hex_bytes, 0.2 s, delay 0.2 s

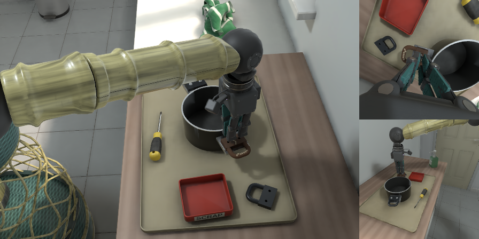R 95 714 626, 1 100 0, -37 1 93, 9. Camera 836, -4 73 68, 100 5 0

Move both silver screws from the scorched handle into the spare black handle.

80171D7757F28146E2FEE
